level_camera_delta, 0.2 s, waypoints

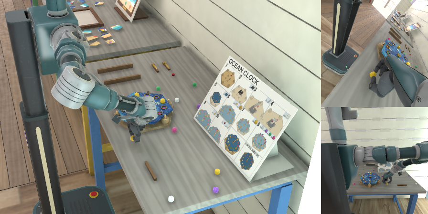R -99 1019 1326, 2 100 0, -38 1 92, 4, tips 18 32 106, 18 60 108, 6 43 67, -10 40 59, -21 39 54. Base. Camera 1049, 0 55 83, 100 0 0

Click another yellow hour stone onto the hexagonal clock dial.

R489480541500483500496t501508496i502490494m500500498r500501498l500501499 B500500500
